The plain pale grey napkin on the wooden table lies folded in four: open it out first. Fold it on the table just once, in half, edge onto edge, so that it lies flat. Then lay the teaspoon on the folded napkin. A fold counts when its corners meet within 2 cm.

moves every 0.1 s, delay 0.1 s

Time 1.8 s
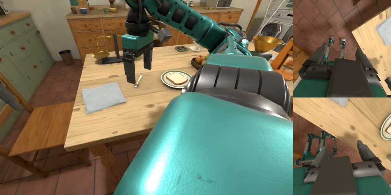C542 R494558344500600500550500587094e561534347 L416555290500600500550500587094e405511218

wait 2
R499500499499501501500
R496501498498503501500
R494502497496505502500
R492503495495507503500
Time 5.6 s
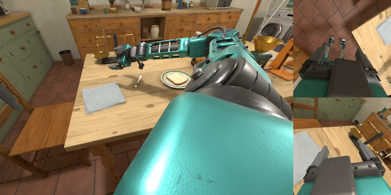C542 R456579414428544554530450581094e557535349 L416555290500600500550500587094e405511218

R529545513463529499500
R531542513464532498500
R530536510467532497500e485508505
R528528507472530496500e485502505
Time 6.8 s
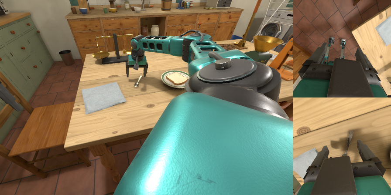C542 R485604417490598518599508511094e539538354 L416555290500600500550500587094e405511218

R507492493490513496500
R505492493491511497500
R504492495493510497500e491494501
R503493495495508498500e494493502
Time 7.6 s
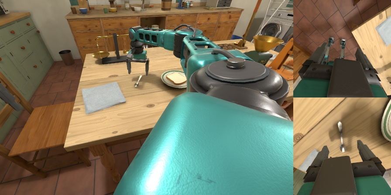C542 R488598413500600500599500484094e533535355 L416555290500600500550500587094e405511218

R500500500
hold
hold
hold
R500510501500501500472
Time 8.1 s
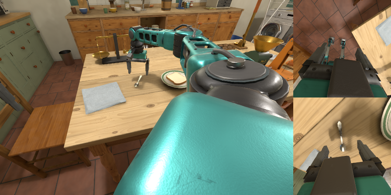C542 R488598413500600500599500483094e533535355 L416555290500600500550500587094e405511218

R500521503500502500460
R500526504500503500460
R501525503500503500460
R500520502500502500461
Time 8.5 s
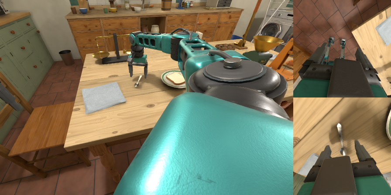C542 R488607414500600500598500480069e529539355 L416555290500600500550500587094e405511218

R500513501
R500506500
hold
hold
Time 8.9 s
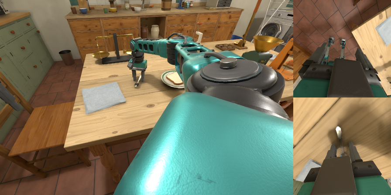C542 R488611414500600500598500479035e528541355 L416555290500600500550500587094e405511218

hold
R500500500500500500489
hold
hold
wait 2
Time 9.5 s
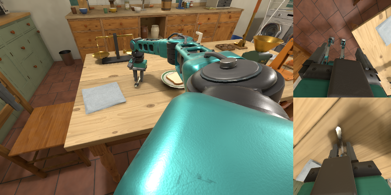C542 R488611414500600500598500479024e528541355 L416555290500600500550500587094e405511218

hold
R500500500500500500488
hold
hold
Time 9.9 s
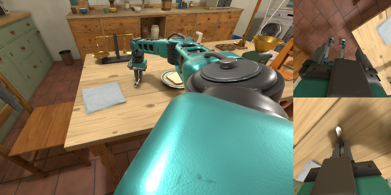C542 R488611414500600500598500479012e528541355 L416555290500600500550500587094e405511218

hold
R500500500500500500494
R500500500500500500494
R500500500500500500494
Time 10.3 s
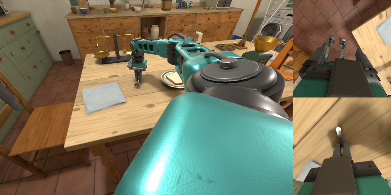C542 R488611414500600500598500479011e528541355 L416555290500600500550500587094e405511218

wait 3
R500496500
R500487500
R505478497
R508477494
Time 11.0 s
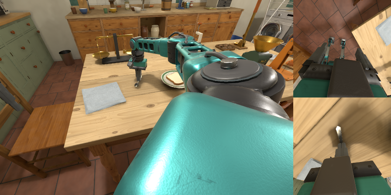C542 R488609415500600500598500479000e529540355 L416555290500600500550500587094e405511218

R506488495
R501497499
R500501500500500500500
R500500500
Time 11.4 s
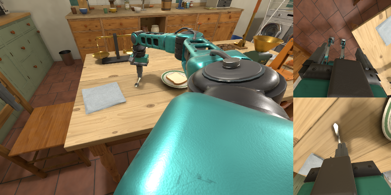C542 R491603413500600500598500479000e534537355 L416555290500600500550500587094e405511218

hold
R500500500500500500511
R499503501
R498506503500500500522
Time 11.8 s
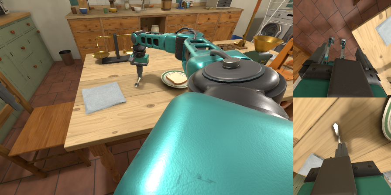C542 R490603413500600500598500479006e534537355 L416555290500600500550500587094e405511218

R497507505
R497507505500500500517
R497508504
R498508503
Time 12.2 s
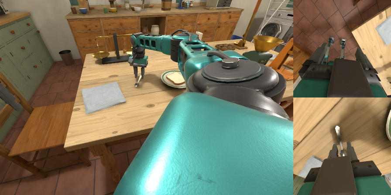C542 R489607415500600500598500479032e530539355 L416555290500600500550500587094e405511218

R499509502
R499509501
R499509501
R500508500
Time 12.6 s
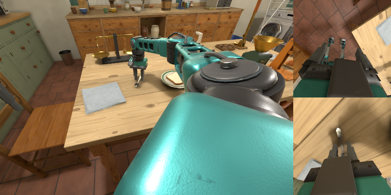C542 R489610416500600500598500479032e528541355 L416555290500600500550500587094e405511218

R500505500
hold
R500500500
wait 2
R500501500
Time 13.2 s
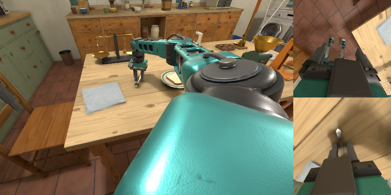C542 R489612416500600500598500479032e527542355 L416555290500600500550500587094e405511218

hold
hold
hold
R500501500500500500490
hold
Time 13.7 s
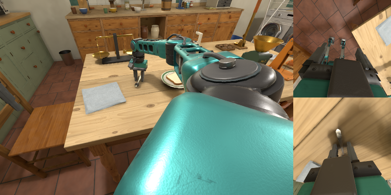C542 R489612416500600500598500479029e527542355 L416555290500600500550500587094e405511218

hold
hold
R499499500500500500489
hold
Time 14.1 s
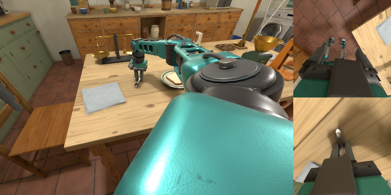C542 R489612416500600500598500479013e527542355 L416555290500600500550500587094e405511218

R500500500
hold
R500500500500500500494
R500500500500500500494
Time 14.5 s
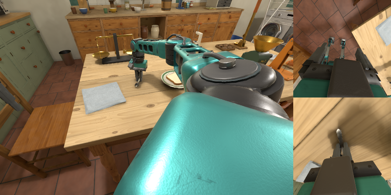C542 R489612416500600500598500479011e527542355 L416555290500600500550500587094e405511218

R500500500500500500494
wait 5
R500497500
R500489500
R504478497
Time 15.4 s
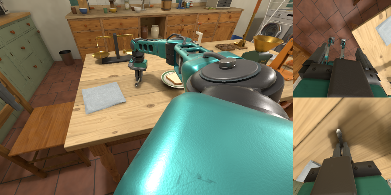C542 R489611416500600500598500479011e527542355 L416555290500600500550500587094e405511218

R512469492
R522469485
R533482476
R540494470
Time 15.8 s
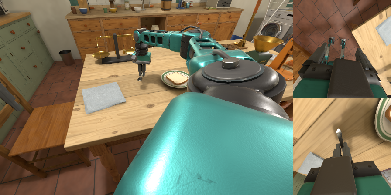C542 R498599409500600501598500479011e545535353 L416555290500600500550500587094e405511218

R543499468
R544500468
R544501469
R543501469e541484473
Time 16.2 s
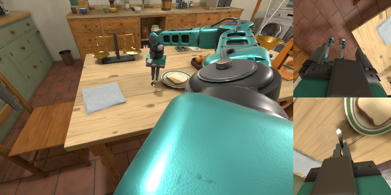C542 R517598395500600501598500479011e567526343 L416555290500600500550500587094e405511218

R542500468
R542501468
R543501469
R543500470
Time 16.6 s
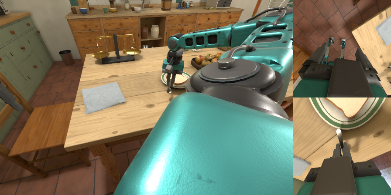C542 R536599381500600500598500479011e583519329 L416555290500600500550500587094e405511218

R543500469
R539505472e521490465
R529519479
R518528487
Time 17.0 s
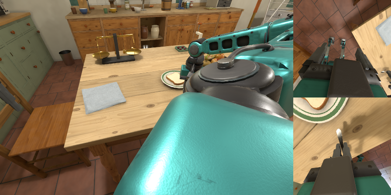C542 R552602369500600500598500479011e591515316 L416555290500600500550500587094e405511219

R508525495
R502518500
R500513500
R499508500
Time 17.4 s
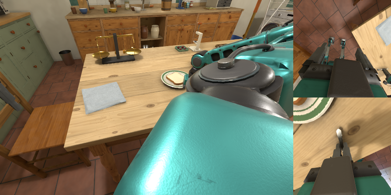C542 R555610367500600500598500479011e591516317 L416555290500600500550500587094e405511218

R500503500
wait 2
R500500500500500500510
R500500500500500500504
hold
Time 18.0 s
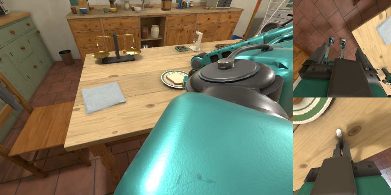C542 R555612367500600500598500479013e590516318 L416555290500600500550500587094e405511218

hold
hold
hold
R500500500500500500515
hold
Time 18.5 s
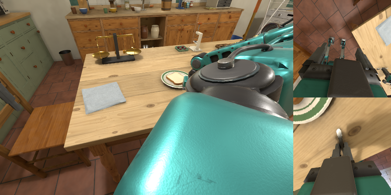C542 R555612367500600500598500479015e590516318 L416555290500600500550500587094e405511218

hold
hold
hold
hold
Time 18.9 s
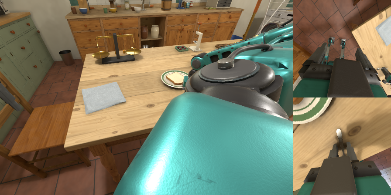C542 R555612367500600500598500479030e590516318 L416555290500600500550500587094e405511218

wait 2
R500497500500500500503
R499490500
R495482501501501500509
R485474501502501499500e502496495
R472474502502501499506e498498503
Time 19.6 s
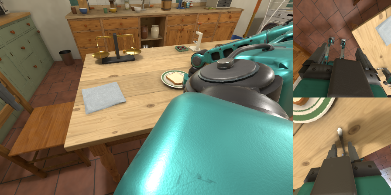C542 R554608368500600501598500478039e591515316 L416555290500600500550500587094e405511218

R460483504502502500500e491503516
R453492504502502500506e485507525
R450496504502501499500e482511529
R450497504502501499505
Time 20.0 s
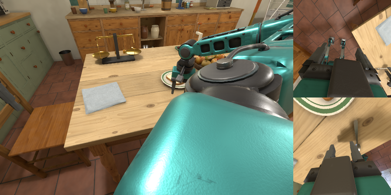C542 R537599369501600504597500476051e588516322 L416555290500600500550500587094e405511218

R450497504502502500500
R451497504502502500506
R451496504502501500500
R451496505502501500506
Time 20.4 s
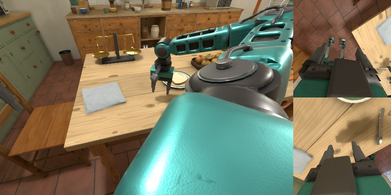C542 R512598371502600507596500473062e573523339 L416555290500600500550500587094e405511218

R450497504502502500500
R450497504502502499505
R451496504502501499500
R451496504502501500506
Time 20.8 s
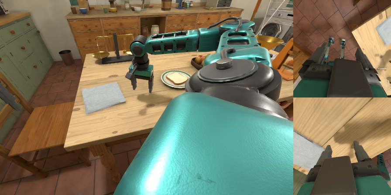C542 R490596373504599510596499471073e556532350 L416555290500600500550500587094e405511218

R451497504502501500500
R451497504503501500506e454510511
R451496504503502500500e453507508
R450496504502502500506e450505505
